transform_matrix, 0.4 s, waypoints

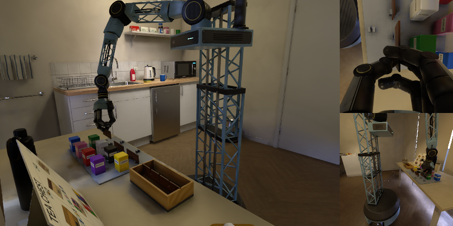R 588 -138 97, 5 37 -93, 95 26 16, 0, tips 0 -7 173, 30 -15 154, 0 15 177, -30 -23 134. Base. Camera 648 1061 481, -35 -90 -25, -93 37 -2
matrix: -0.302 0.952 0.049 0.588 0.891 0.263 0.370 -0.138 0.339 0.156 -0.928 0.097; gripper: 0.000; thumb: 0.000 -0.007 0.173; index: 0.030 -0.015 0.154; middle: 0.000 0.015 0.177; ring: -0.030 -0.023 0.134
base: 0.000 0.000 0.000

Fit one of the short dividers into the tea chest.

matrix: -0.110 0.985 0.132 0.562 0.929 0.055 0.365 -0.070 0.352 0.163 -0.922 0.146; thumb: 0.000 0.001 0.170; middle: 0.000 0.003 0.172; ring: -0.030 -0.023 0.135
